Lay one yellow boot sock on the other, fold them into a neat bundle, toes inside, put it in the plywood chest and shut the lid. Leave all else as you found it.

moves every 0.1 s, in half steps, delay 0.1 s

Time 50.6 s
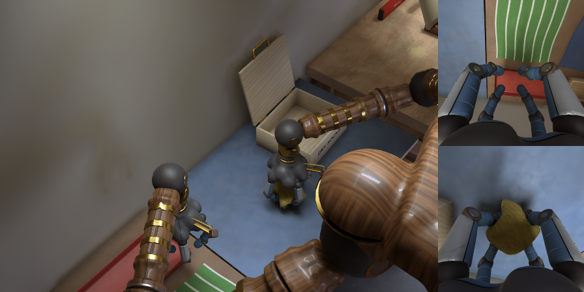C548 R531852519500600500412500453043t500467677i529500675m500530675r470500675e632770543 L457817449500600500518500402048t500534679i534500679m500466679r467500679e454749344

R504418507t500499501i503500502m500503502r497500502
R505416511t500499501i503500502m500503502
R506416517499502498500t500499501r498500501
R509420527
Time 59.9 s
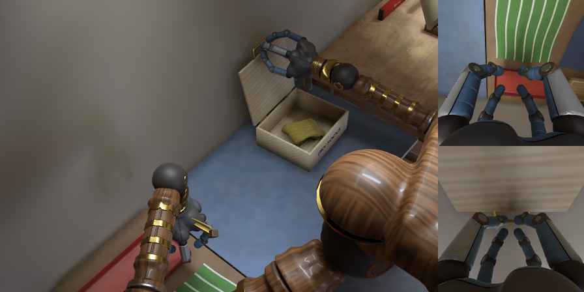C548 R520782613421504562454430446026t500477679i522500679m500523679r477500679e659792508 L457817449500600500518500402048t500534679i534500679m500466679r467500679e454749345

R479498515t500504500i497500500m500497500r503500500
R487498511500500500500t500506500i495500500m500495500r505500500
R496498504m500495500r505500500
R499498503t500501499i501500500m500494500r505500500
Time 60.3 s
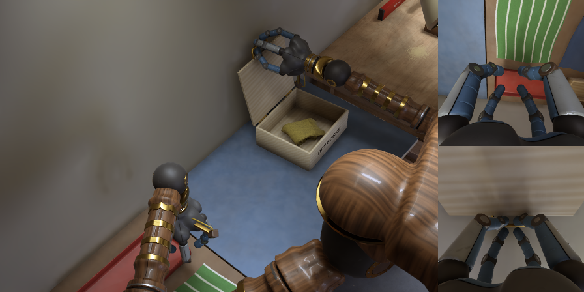C548 R516782616421504561454429446018t500481680i519500679m500519679r481500679e656791511 L457817449500600500518500402048t500534679i534500679m500466679r467500679e454749345

Rm500494500r505500500
R500496500m500494500r505500500
Rm500494500r506500500
R500498500m500494500r506500500
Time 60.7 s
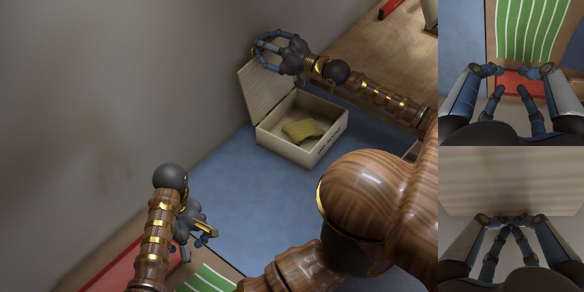C548 R516782616421504561454429446014t500480679i519500678m500514680r486500679e655791511 L457817449500600500518500402048t500534679i534500679m500466679r467500679e454749345

Rm500499499r506500500
R500498500i499500500m500496498r503500498
Rt500505498i494500497m500491495r508500495
Rt500509495i488500494m500485491r513500491
Rt500511494i486500492m500483490r516500490
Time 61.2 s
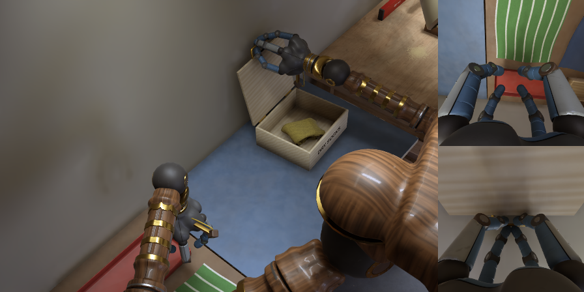C548 R516782616421504561454429446012t500481679i519499678m500512680r488500679e655791511 L457817449500600500518500402048t500534679i534500679m500466679r467500679e454749345

R504496496i489501494
R522492482498500496500i493503497
R542488468495500494500t500506497i499504500m500489494r510500494
R560488454494500492500t500503499m500490495r508501495
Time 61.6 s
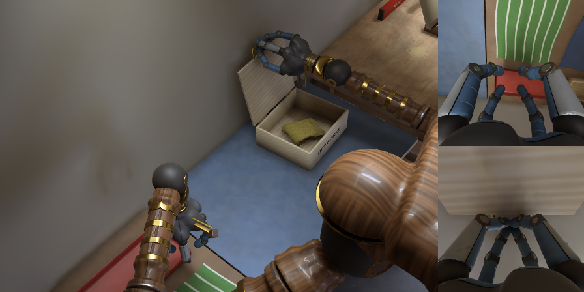C548 R518782615421505562453430446006t500485677i514497675m500510679r490499678e657791510 L457817449500600500518500402048t500534679i534500679m500466679r467500679e454749345

R569490445492498488500t500502499i496502497m499490494r509502495
R572498444489498487500t500503499i495502497m499489494r510501494
R571506446490500489500i494501496m500489493
R560510454493500490500t500497500i501502499m500497496r503501496e567474482
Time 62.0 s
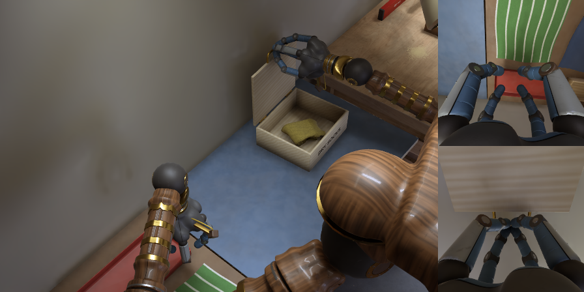C548 R534779602422515561448430451003t500487676i514499676m500509678r490499678e676788501 L457817449500600500518500402048t500534679i534500679m500466679r467500679e454749345

R548514462493498490500t500487501i513501502m500514499r486501500e576448518
R544516467493498490500t500484502i521502503m500522501r476501500e588422545
R543516470493498490500t500481503i520501504m500520501r477501502e585412554
R543514470492500493500t500488502m500519502e573412551
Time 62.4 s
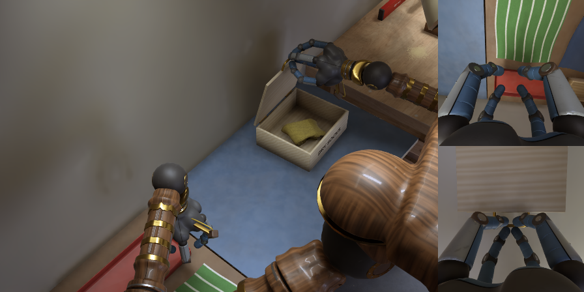C548 R544783594424523560443432454030t500474677i527500677m500523678r475500678e693774506 L457817449500600500518500402048t500534679i534500679m500466679r467500679e454749345

R540514469491500491500m500510501r493500501e559420542
R538518470492498488500e549426536
R540526469491498487500t500497500i502500500e543428532
R542536468488500486500e538432530
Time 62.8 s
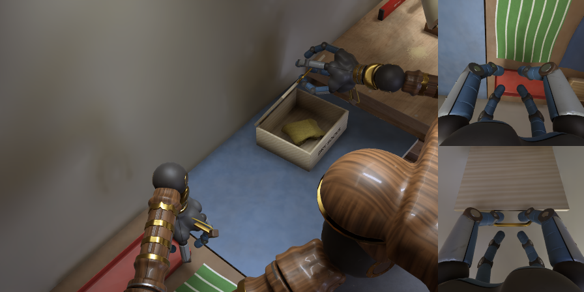C548 R553787587425532558438433458051t500465679i535500679m500536679r465500679e705759513 L457817449500600500518500402048t500534679i534500679m500466679r467500679e454749345

R545544469487500484500t500498500e531436527
R545554469487500482500e524446521
R546564466487500482500e519452520
R545572464487498482500t500499501e515458517
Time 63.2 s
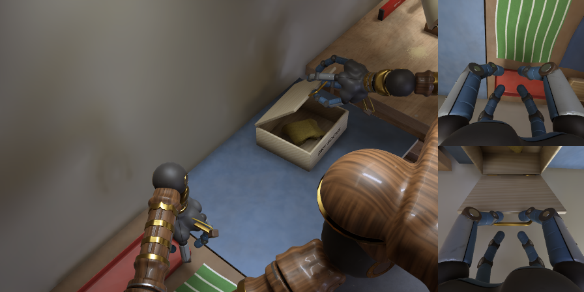C548 R562799580430546555431437465053t500464678i536500679m500536679r465500679e712748515 L457817449500600500518500402048t500534679i534500679m500466679r467500679e454749345

R540578469487498484500i499500500e509472513
R534578474491500487500e500480518
R527576478492500488500t500501500e492476533
R521574483493500490500e483470547
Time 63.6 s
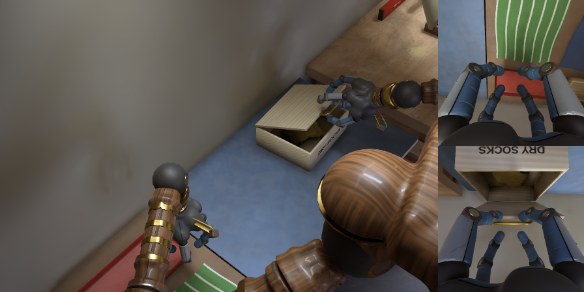C548 R571816573435557551425442469054t500462680i536500679m500536679r465500679e713743518 L457817449500600500518500402048t500534679i534500679m500466679r467500679e454749345

R514566488493500490500t500502499e478484540
R509558491494500492500e479502524
R505548493495500494500t500502499e481510516
R504538494496500493500
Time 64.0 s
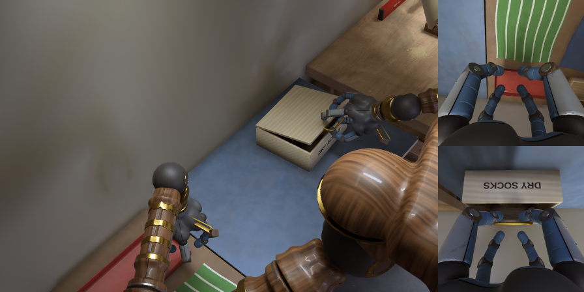C548 R573831571439563548421445472053t500463679i535500679m500536679r465500679e709743523 L457817449500600500518500402048t500534679i534500679m500466679r467500679e454749345

R503528496497500495500t500502500
R501520497
R501514497499500498500
R501508497499500498500
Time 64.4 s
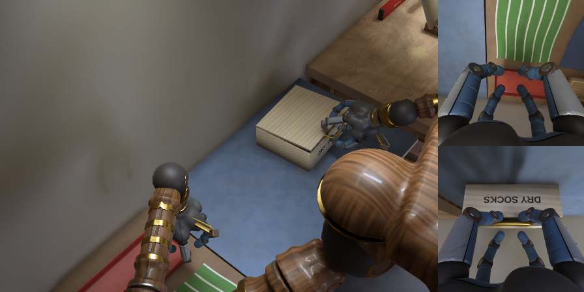C548 R574838571441566546420447473052t500464679i535500679m500536679r465500679e708745523 L457817449500600500518500402048t500534679i534500679m500466679r467500679e454749345

R501506497
R501506497499500498500
R499504498t500502499
R499504498
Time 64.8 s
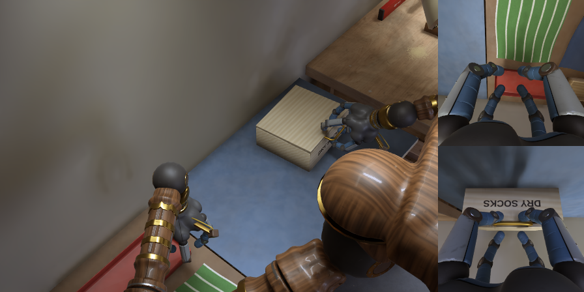C548 R574839571441567546419447474052t500464679i535500679m500536679r465500679e707745524 L457817449500600500518500402048t500534679i534500679m500466679r467500679e454749345

R501504497
R501504497
R501504497t500501499
hold
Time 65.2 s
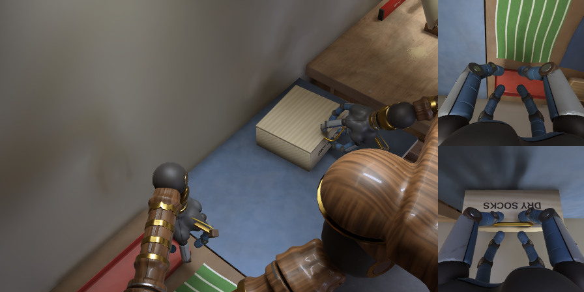C548 R574841571441567546419447474051t500465679i535500679m500536679r465500679e706746524 L457817449500600500518500402048t500534679i534500679m500466679r467500679e454749345

R501500497t500499500
hold
hold
R519498484496500496500t500497501i503500500m500502500r497500500
R537494470493500490500t500497500m500503500
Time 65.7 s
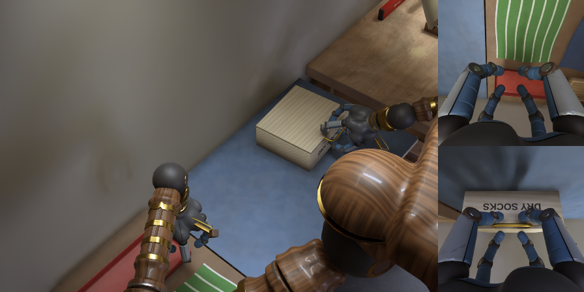C548 R575841570442568545418448474052t500464679i536500679m500536679r464500679e707744524 L457817449500600500518500402048t500534679i534500679m500466679r467500679e454749345

R540480469490500485500t500497500r497500500
R535462471486500480500
R524442481482498478500
R513426489478498475500
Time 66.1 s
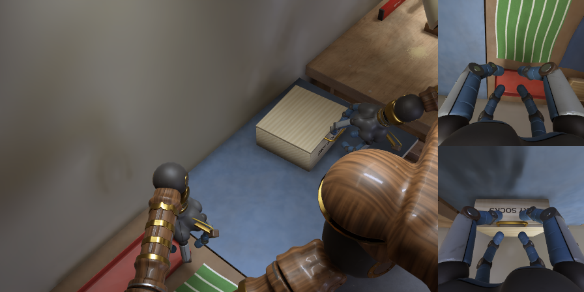C548 R583834564452579538412457479058t500461679i538500679m500539679r461500679e707725536 L457817449500600500518500402048t500534679i534500679m500466679r467500679e454749345

R507418492479500472500e433350599
R505420493479500472500e440368573
R505428493481500476500
R504440491484500481500
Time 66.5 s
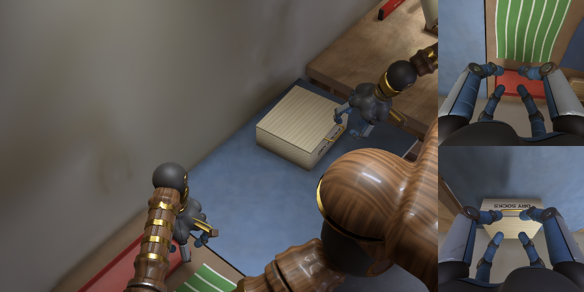C548 R585820562467591526406470484058t500461679i538500679m500539679r461500679e698703549 L457817449500600500518500402048t500534679i534500679m500466679r467500679e454749345

R502464495
R501486497
hold
hold
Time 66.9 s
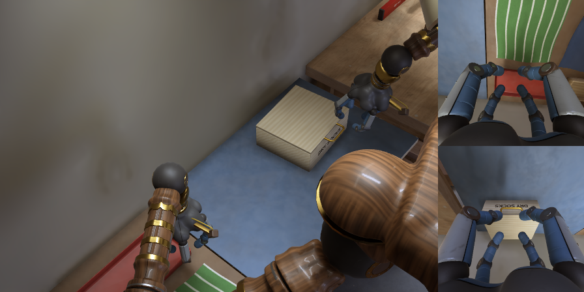C548 R586814561473594521404475485058t500461679i538500679m500539679r461500679e691688554 L457817449500600500518500402048t500534679i534500679m500466679r467500679e454749345

hold
hold
hold
hold
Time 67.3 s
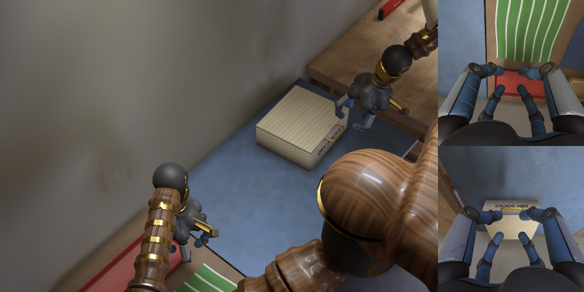C548 R586814561473594521404475485058t500461679i538500679m500539679r461500679e691688554 L457817449500600500518500402048t500534679i534500679m500466679r467500679e454749345

hold
hold
hold
hold
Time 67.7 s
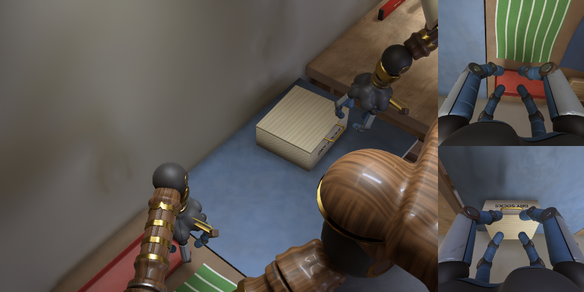C548 R586814562473594521404475485058t500461679i538500679m500539679r461500679e691688554 L457817449500600500518500402048t500534679i534500679m500466679r467500679e454749345

done
